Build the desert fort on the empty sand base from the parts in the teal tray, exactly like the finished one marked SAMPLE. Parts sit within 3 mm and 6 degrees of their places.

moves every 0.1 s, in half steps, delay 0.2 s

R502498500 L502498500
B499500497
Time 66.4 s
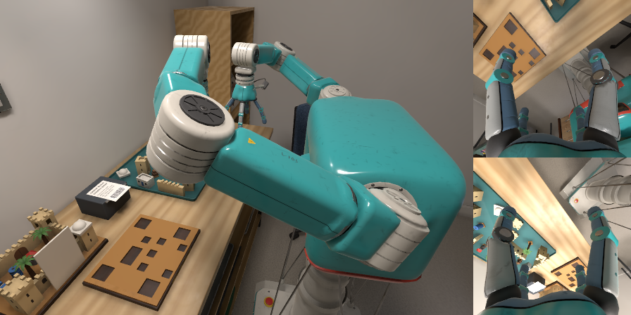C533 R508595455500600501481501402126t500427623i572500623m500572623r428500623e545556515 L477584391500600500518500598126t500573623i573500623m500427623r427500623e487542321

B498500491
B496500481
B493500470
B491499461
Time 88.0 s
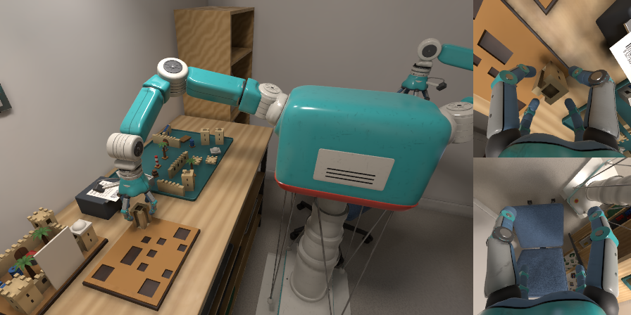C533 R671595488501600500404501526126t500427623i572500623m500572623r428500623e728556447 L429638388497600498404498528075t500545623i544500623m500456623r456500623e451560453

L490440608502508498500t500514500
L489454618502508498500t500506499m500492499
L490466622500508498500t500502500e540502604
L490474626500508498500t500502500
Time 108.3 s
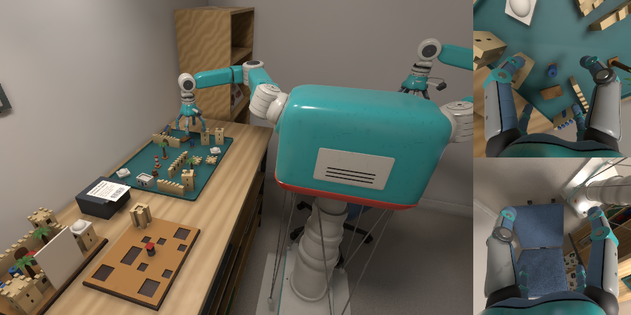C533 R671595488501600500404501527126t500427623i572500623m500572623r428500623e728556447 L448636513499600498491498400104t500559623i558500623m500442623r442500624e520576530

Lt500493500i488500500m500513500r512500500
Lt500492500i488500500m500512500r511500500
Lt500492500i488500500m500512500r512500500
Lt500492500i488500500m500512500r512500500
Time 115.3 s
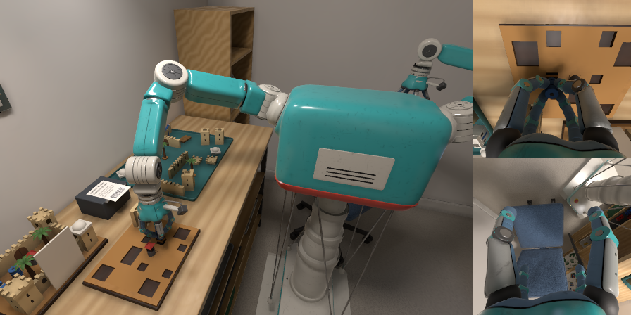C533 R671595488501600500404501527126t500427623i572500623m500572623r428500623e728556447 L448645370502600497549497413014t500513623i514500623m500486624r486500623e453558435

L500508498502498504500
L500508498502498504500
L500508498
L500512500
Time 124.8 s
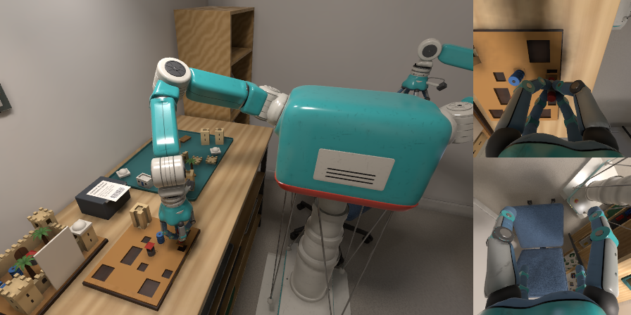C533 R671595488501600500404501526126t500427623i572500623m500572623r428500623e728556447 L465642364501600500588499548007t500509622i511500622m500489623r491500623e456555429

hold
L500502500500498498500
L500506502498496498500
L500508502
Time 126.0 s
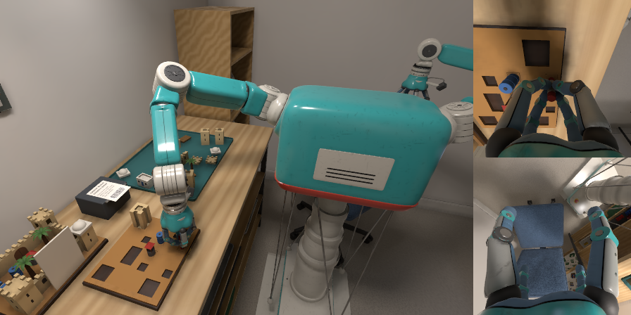C533 R671595488501600500404501527126t500427623i572500623m500572623r428500623e728556447 L465647364502600499586499551007t500509622i511500622m500489623r491500623e455557427

Lt500498499i497500498m500503498r503500498
Lt500501500i501500500m500499500r499500500
Lt500502500i502500500m500498500r498500500
Lt500503500i503500500m500497500r497500500
Lt500504500i504500500m500496500r496500500
Lt500508500i508500500m500492500r491500500
Li506500500m500494500
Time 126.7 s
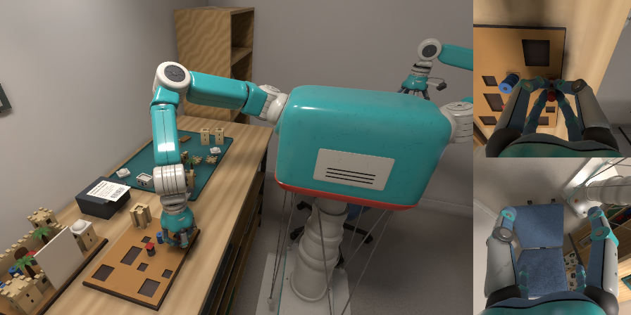C533 R671595488501600500404501527126t500427623i572500623m500572623r428500623e728556447 L465648364502600499586499551012t500512623i514500623m500487623r488500623e455557427

hold
hold
L500494500
L500478500
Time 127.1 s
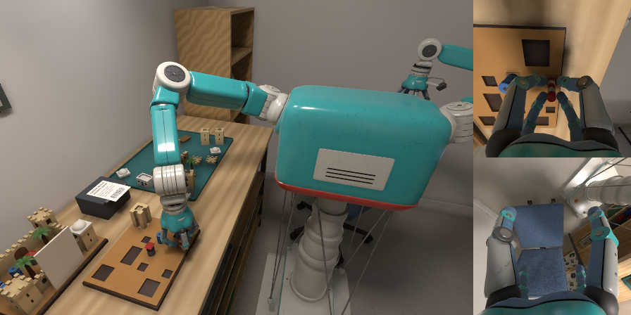C533 R671595488501600500404501527126t500427623i572500623m500572623r428500623e728556447 L465648364502600499586499551025t500519623i520500622m500481623r480500623e455557427

L500460502500502500500t500505500i505500500m500495500r495500500
L498448512500512500500t500514500i513500500m500486500r487500500
L493446527500528500500t500515500i515500500m500485500r486500500
L490454548502546500500
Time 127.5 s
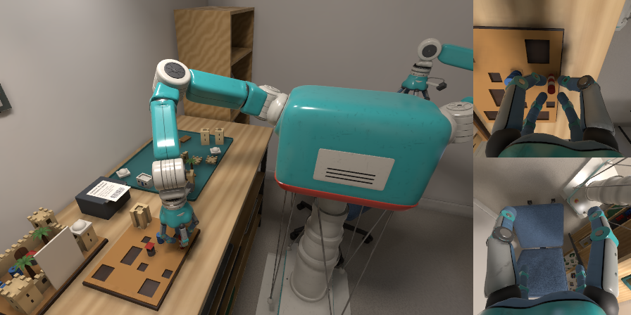C533 R671595488501600500404501527126t500427623i572500623m500572623r428500623e728556447 L465642365502600498587499549030t500522623i522500622m500478623r478500623e455556429

L488464566502560500500r494500500
L486474576502566500500
L486478580502568500500
L484482581502568500500
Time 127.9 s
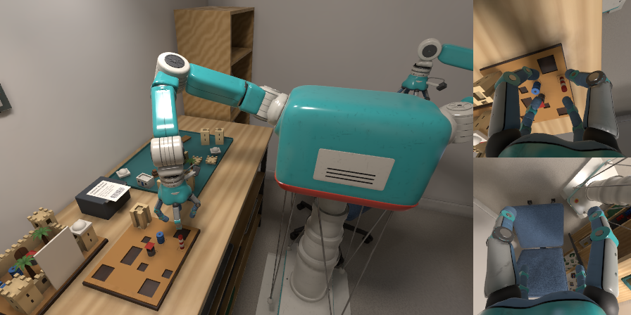C533 R671595488501600500404501527126t500427623i572500623m500572623r428500623e728556447 L462633376501600498599499515056t500535623i535500623m500465623r466500623e453554442

L483486583502566500500
L481488585502564500500
L481490587502564500500
L483492589502562500500
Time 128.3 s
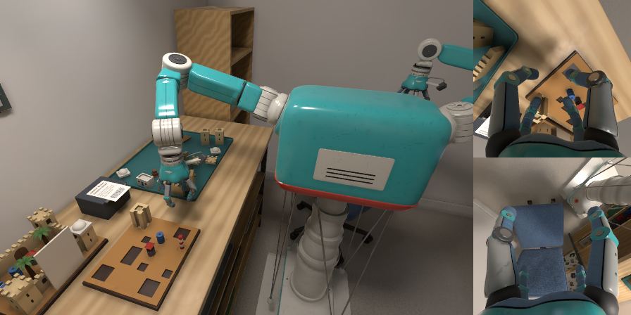C533 R671595488501600500404501527126t500427623i572500623m500572623r428500623e728556447 L459630394501600499594499466057t500535623i535500623m500465623r465500623e452557462

L484492593502560500500e529542599
L484492595502558500500
L486494597502558500500
L489496600502556500500
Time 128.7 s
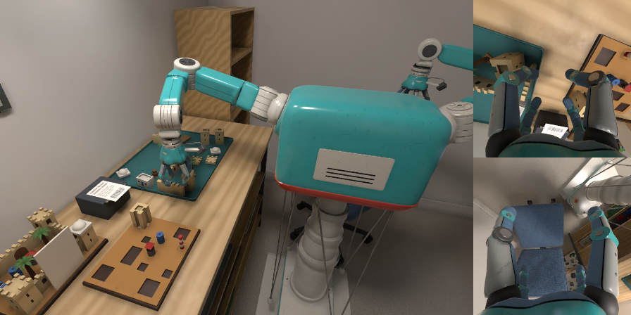C533 R671595488501600500404501527126t500427623i572500623m500572623r428500623e728556447 L454629414501600499569498428057t500535623i535500623m500465623r465500623e456565484

L491496602502554500500
L495496603502552500500
L499496603502552500500
L505496604502552500500e588518569
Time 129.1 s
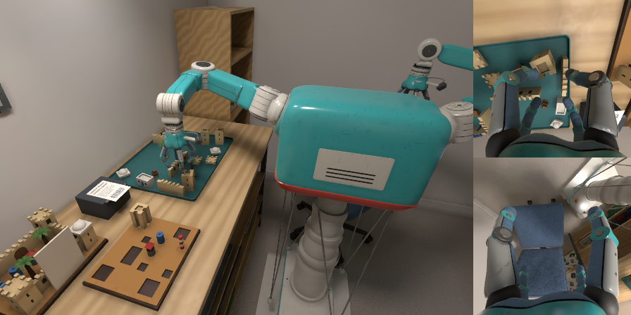C533 R671595488501600500404501527126t500427623i572500623m500572623r428500623e728556447 L452628436501600499534499406057t500535623i535500623m500465623r465500623e468572504

L509496604502550502500
L513498603500550502500
L519498602500550500500
L525498602502552500500
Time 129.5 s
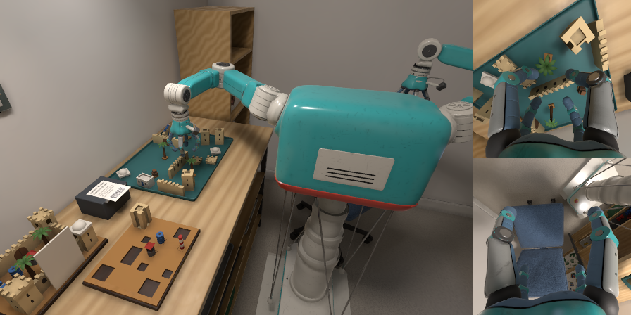C533 R671595488501600500404501527126t500427623i572500623m500572623r428500623e728556447 L453628458500600499497499400057t500535623i535500623m500465623r465500623e487575519

L529498599502552500500
L533500597502552500500
L536500594502554500500
L540502590500556500500
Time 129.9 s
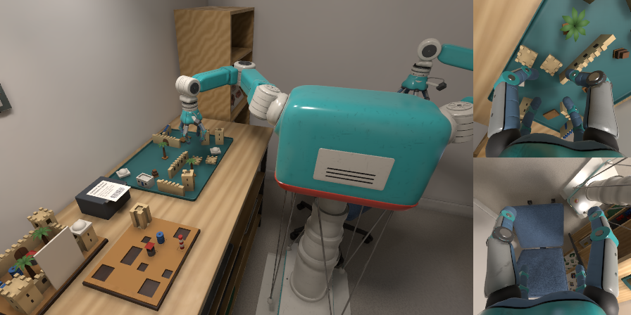C533 R671595488501600500404501527126t500427623i572500623m500572623r428500623e728556447 L458628480500600499459499409057t500535623i535500623m500465623r465500623e509576528

L542502587500558500500
L545504583502560500500
L546504579502560500500
L546506575502562500500
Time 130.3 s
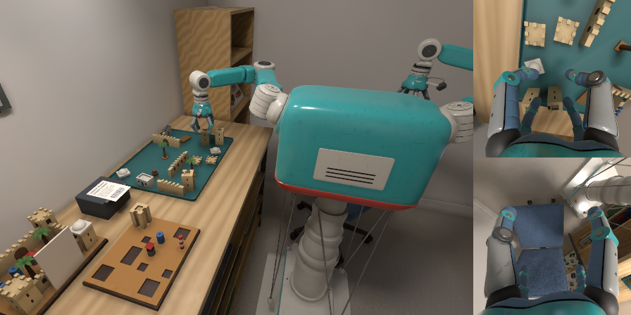C533 R671595488501600500404501527126t500427623i572500623m500572623r428500623e728556447 L466629500500600499425499434057t500535623i535500623m500465623r465500623e531576530

L543508571500564500500
L540512563500562500500
L535516554502556500500
L525518537502540500500
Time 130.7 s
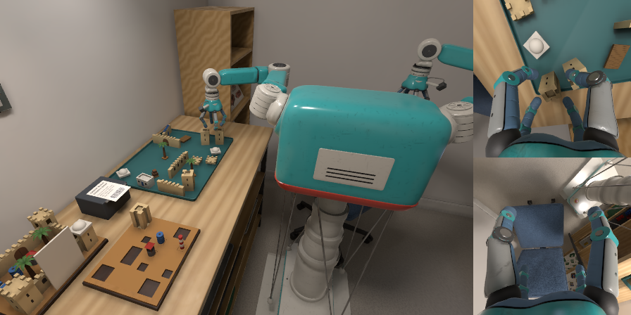C533 R671595488501600500404501527126t500427623i572500623m500572623r428500623e728556447 L476631517499600499403499475057t500535623i535500623m500465623r465500623e547577528

L513518521500524500500
L505510507500512500500
hold
hold
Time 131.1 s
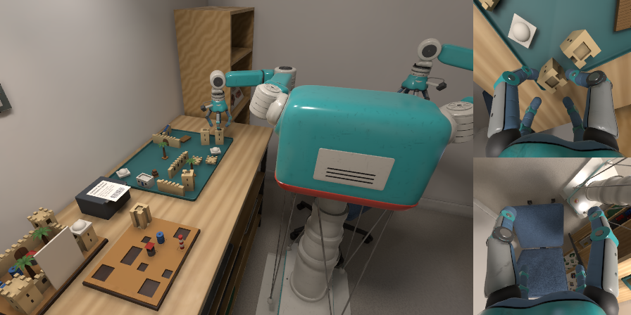C533 R671595488501600500404501526126t500427623i572500623m500572623r428500623e728556447 L480635524499600499400499501057t500535623i535500623m500465623r465500623e553580526

L500498498
Lt500497500i497500500m500503500r502500500
L500500498i496500500m500504500r505500499
L500502498i498500500m500502500r502500500
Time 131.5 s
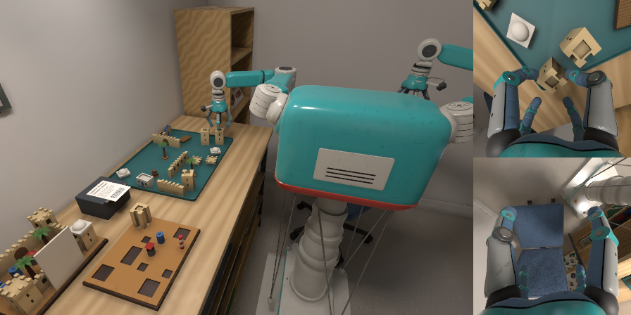C533 R671595488501600500404501527126t500427623i572500623m500572623r428500623e728556447 L481635524499600500400499502057t500535623i535500623m500465623r465500623e554580525

L500512500t500497499i496500499m500504499r505500499
L500520500t500493499i490500498m500510498r510500498
L500524498t500500501i500500501m500500501r499500501
L500522498t500499501i499500501m500501501r501500501
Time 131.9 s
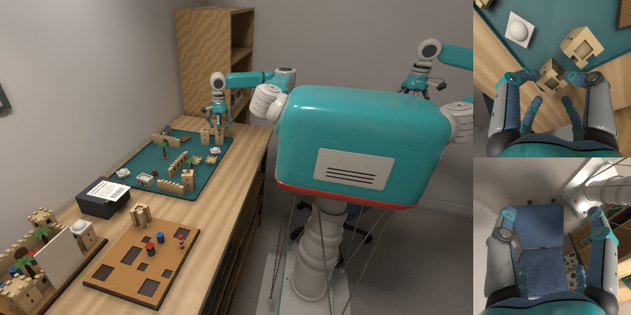C533 R671595488501600500404501527126t500427623i572500623m500572623r428500623e728556447 L481638524499600500400499502050t500532622i532500622m500469622r469500622e554581525

L500514498t500497501i498500501m500502501r502500501
L500506500
L500502498t500495500i496500500m500504500r505500500
L500500498t500495500i496500500m500504500r505500500
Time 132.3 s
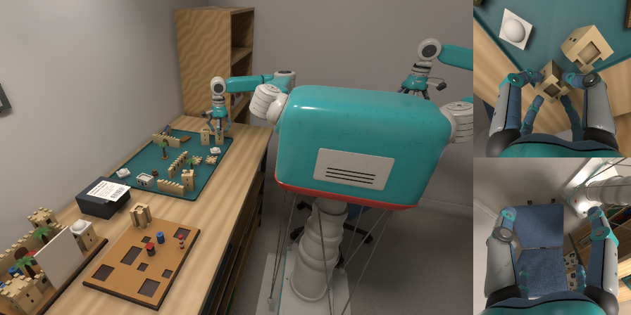C533 R671595488501600500404501527126t500427623i572500623m500572623r428500623e728556447 L481642524499600500400499502043t500528623i528500623m500472623r472500623e553584525

Lt500495500i496500500m500504500r504500500
Lt500495500i496500500m500504500r505500500
Lt500495500i501500500m500499500r505500500
Lt500494500r505500500
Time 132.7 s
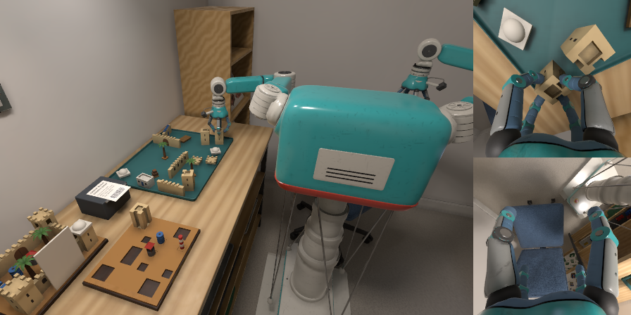C533 R671595488501600500404501527126t500427623i572500623m500572623r428500623e728556447 L481642524499600500400499502034t500522623i525500623m500475623r477500623e554584525

Lt500494500r506500500
Lt500498500r506500500
L500494498t500498499i499500500m500502500r502500499
L500476498t500494497i492500498m500509497r508500496
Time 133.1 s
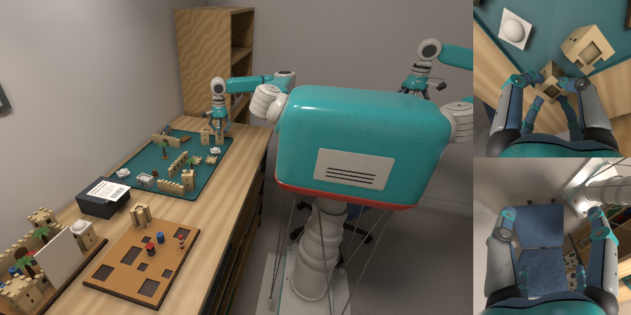C533 R671595488501600500404501527126t500427623i572500623m500572623r428500623e728556447 L481642524499600500400499502031t500518624i526500623m500473623r481500624e554584525

L498454498500498502500t500489495i486500495m500515495r514500493
L493422489502494502500t500487493i483500493m500518492r517500491
L482402472500490500500m500517493
L465404446500480498500t500488494
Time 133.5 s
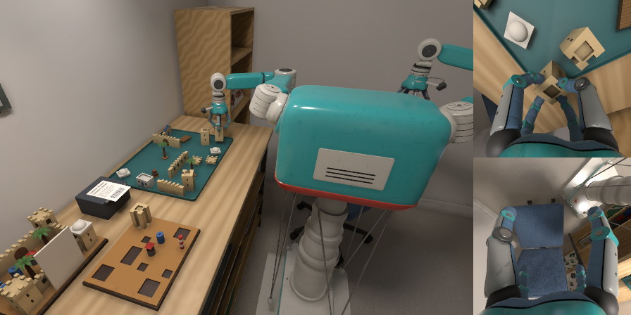C533 R671595488501600500404501527126t500427623i572500623m500572623r428500623e728556447 L480636524498600500400498501028t500517623i524500623m500475623r483500623e554582525

L450420424500472498500
L442440409500470500500
L441454399500470500500
L442466393500470500500
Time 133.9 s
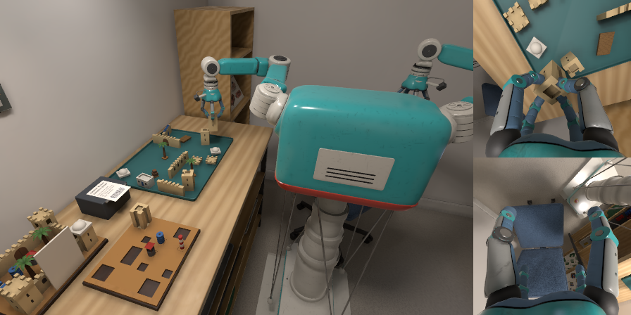C533 R671595488501600500404501527126t500427623i572500623m500572623r428500623e728556447 L473617511499600500401499485028t500516623i524500623m500475623r483500623e545570527

L443474388500472500500
L447482384498472500500
L452486379498474500500
L460488378500476500500
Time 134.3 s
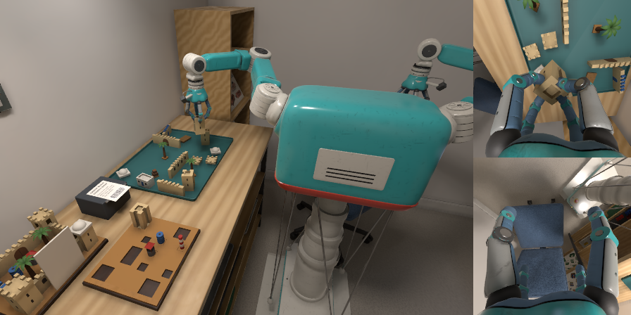C533 R671595488501600500404501526126t500427623i572500623m500572623r428500623e728556447 L461611488499600500407499464028t500516623i524500623m500475623r483500623e524563529

L468490375500476500500
L475494372498476500500
L481496371498476500500
L490498372498474500500
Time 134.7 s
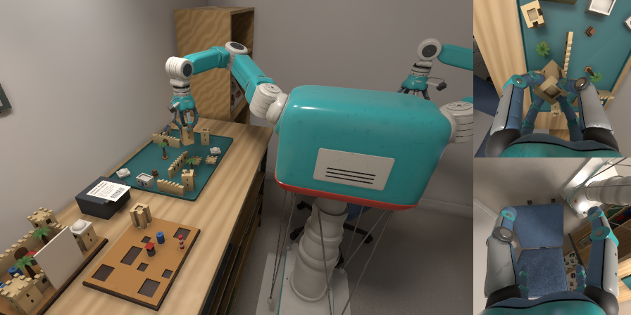C533 R671595488501600500404501526126t500427623i572500623m500572623r428500623e728556447 L453609461500600500415500447028t500516623i524500623m500475623r483500623e499557522

L495500372500474500500
L504504372500474500500
L508508374498474500500
L514510375498472500500
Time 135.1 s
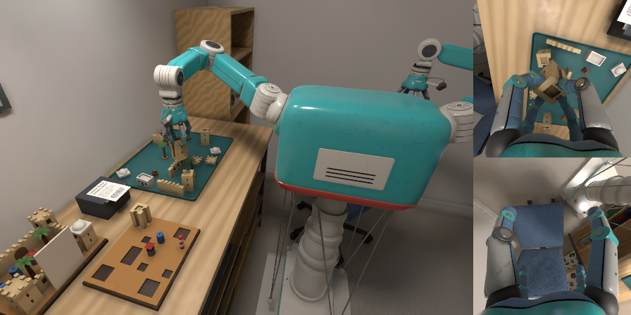C533 R671595488501600500404501527126t500427623i572500623m500572623r428500623e728556447 L452609434500600500427500432028t500516623i524500623m500475623r483500623e476554506

L518514375498470500500
L521522378500468500500
L521530382500468500500
L522542388498466500500
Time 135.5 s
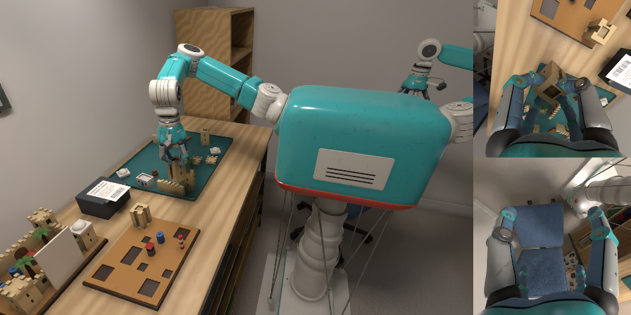C533 R671595488501600500404501526126t500427623i572500623m500572623r428500623e728556447 L456612407500600499443499418028t500516623i524500623m500475623r483500623e459553483

L521556396498468500500
L516570417498472500500
L512576438498478500500
L506566465498488500500
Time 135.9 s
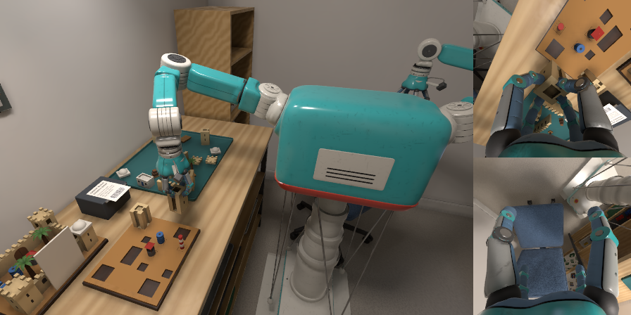C533 R671595488501600500404501526126t500427623i572500623m500572623r428500623e728556447 L461623384501600499464499407028t500516623i524500623m500475623r483500623e452557458

L502546486498494500500
L500524498
L500506500500500500500
hold
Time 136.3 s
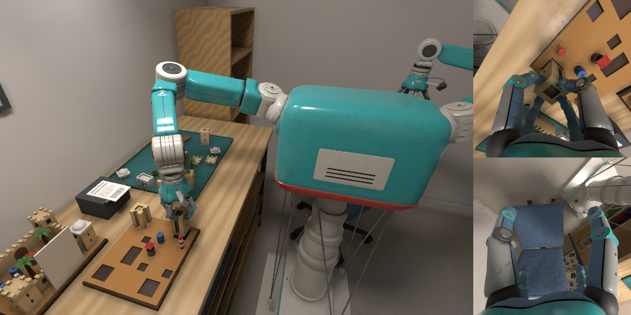C533 R671595488501600500404501527126t500427623i572500623m500572623r428500623e728556447 L462636377501600498472499404028t500516623i524500623m500475623r483500623e450561447

hold
L500502500
L500506498500502500500
L500508498
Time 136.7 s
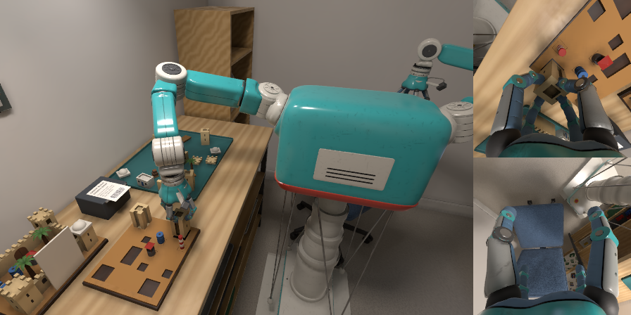C533 R671595488501600500404501527126t500427623i572500623m500572623r428500623e728556447 L462636377501600499472499404028t500516623i524500623m500475623r483500623e450561447

L500508500
L500510500
L500514500
hold
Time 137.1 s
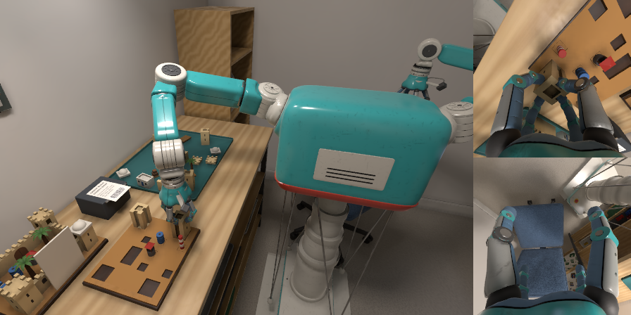C533 R671595488501600500404501527126t500427623i572500623m500572623r428500623e728556447 L462638377501600499471499404028t500516623i524500623m500475623r483500623e450562446

L500502500
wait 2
Lt500494498i492500497m500509497r508500496
Lt500500501i499500500m500501500r501500500
Lt500501500i501500500m500499500r499500500
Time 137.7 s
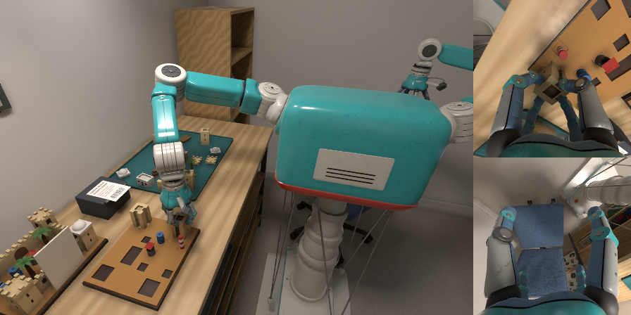C533 R671595488501600500404501527126t500427623i572500623m500572623r428500623e728556447 L462640377501600499471499404028t500516623i524500623m500475623r483500623e450562446

Lt500502499i503500500m500497500r497500500
L498500500502500500500t500504499i504500500m500496500r496500500
Lt500511500i508500500m500492500r489500500
Lt500519499i513500500m500487500r481500499
Li509500500m500491500
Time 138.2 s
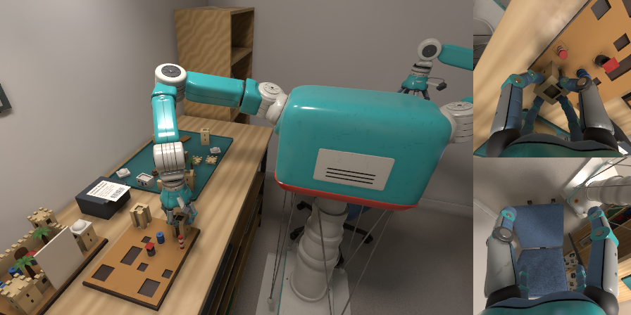C533 R671595488501600500404501527126t500427623i572500623m500572623r428500623e728556447 L462640377501600499471499404033t500519623i527500623m500473623r480500623e450563446

Lt500508500i503500500m500497500r491500500
Lt500501500r498500500
L500488500t500491501i491500500m500509500r510500501
L501470504m500509500r509500500
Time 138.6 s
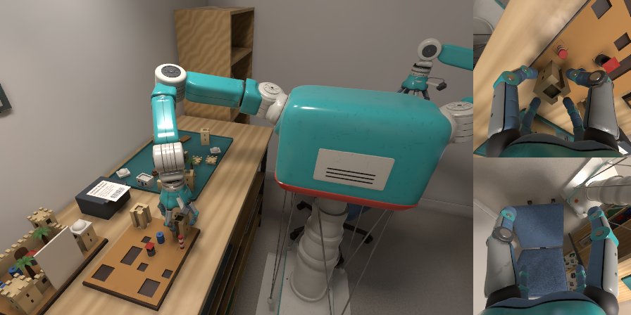C533 R671595488501600500404501527126t500427623i572500623m500572623r428500623e728556447 L462640378501600499471500404061t500537622i537500623m500463623r464500622e450563445

L493452523500496500500t500496499i494500499m500507499r506500499
L483442555500490500500t500497500i498500500m500503500r502500500
L475442584500484500500t500498500i498500500m500502500r502500500
L471452603500480498500t500493499i492500498m500508498r508500498
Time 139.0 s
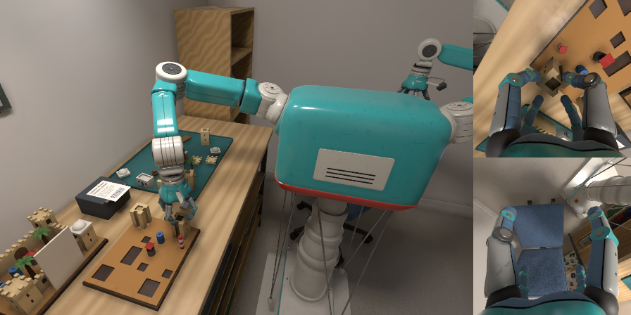C533 R671595488501600500404501527126t500427623i572500623m500572623r428500623e728556447 L461635379501600499472500404045t500529623i530500623m500471623r471500623e450561449

L468462613500480498500t500499500i498500500m500501500r501500500
L465470617500480500500t500496498i494500498m500507498r506500498
L465476617500478500500t500500501i500500501m500499501r499500501
L465482617502478500500t500497499i496500499m500504499r504500499
